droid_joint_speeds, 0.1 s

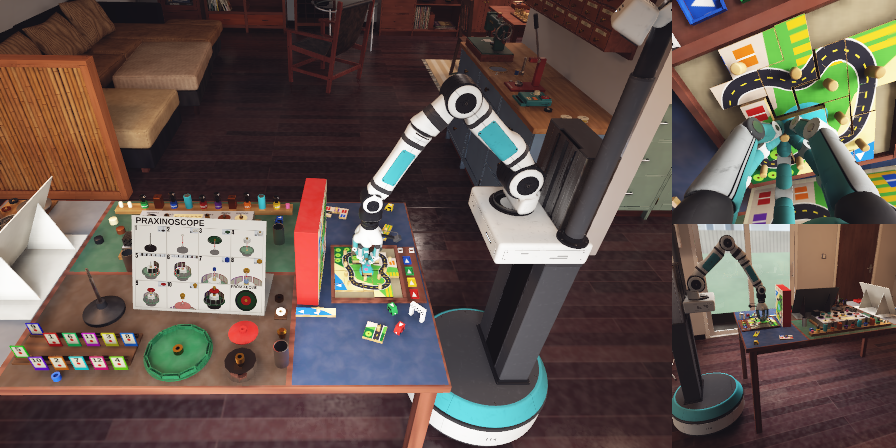R joints -3 37 115 1 28 -16, 528 26 826, 0 0 -100, 95 31 0, 6, tips 0 -11 147, 11 -3 146, 7 9 147, -6 9 147, -10 -4 146. Torso joints 689. Base. Camera 680 1213 1880, -3 -80 -60, -100 2 2

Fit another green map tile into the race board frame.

[-0.01, 0.03, 0.02, 0.04, -0.13, 0.06, 1.00, 0.000, 0.000, 0.000, 0.000, 0.000, 0.000, 0.000, 0.000, 0.000, 0.000, 0.000, 0.000, 0.000, 0.000, 0.000, 0.000, 0.000, 0.000, 0.00]
